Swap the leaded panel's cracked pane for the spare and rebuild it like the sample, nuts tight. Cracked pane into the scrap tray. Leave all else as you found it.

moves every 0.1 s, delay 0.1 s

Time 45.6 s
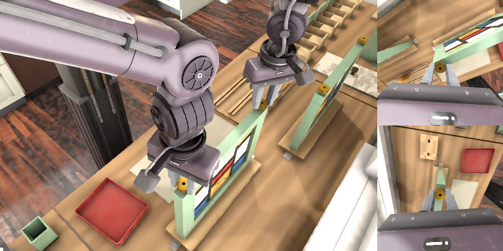C551 R499623312500600500412500547024e441511290 L545623366500600500404500471025e562528433

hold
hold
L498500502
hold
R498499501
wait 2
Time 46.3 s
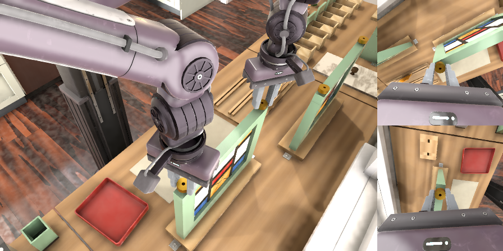C551 R498623312500600500412500548024e441511290 L545623366500600500404500471024e562528433

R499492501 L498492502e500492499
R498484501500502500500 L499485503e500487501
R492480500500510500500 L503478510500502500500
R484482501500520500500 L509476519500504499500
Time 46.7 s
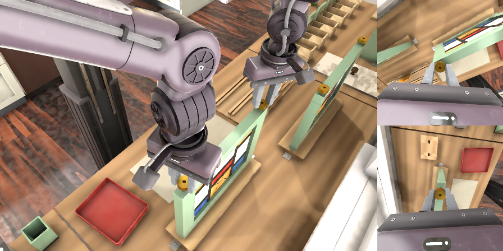C551 R498618311499600500415500553024e438508289 L546620367499600500404499474012e562525435

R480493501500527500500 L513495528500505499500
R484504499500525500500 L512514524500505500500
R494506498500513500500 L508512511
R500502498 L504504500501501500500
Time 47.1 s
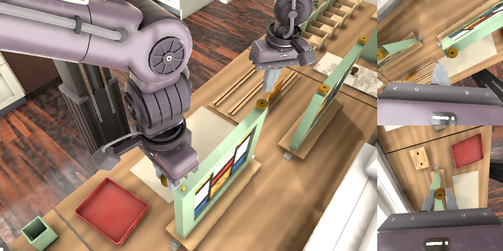C551 R491617311500600500437500577024e432510287 L550620376499600499402499480000e562525444

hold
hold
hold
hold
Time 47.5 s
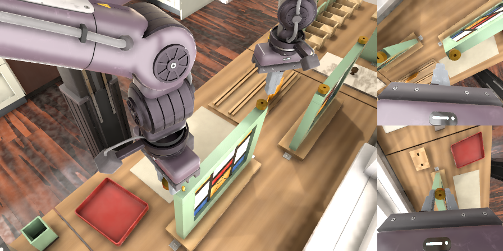C551 R492617310500600500437500577024e432510287 L551621375499600501402500480000e562525443

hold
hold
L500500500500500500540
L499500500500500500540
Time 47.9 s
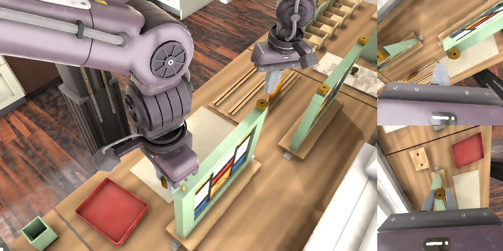C551 R492617311500600500437500577024e432510287 L551621376500600500402500480000e562525443

L498499501500500500540
L498499501500500500540
L499499501500500500540
L499499501
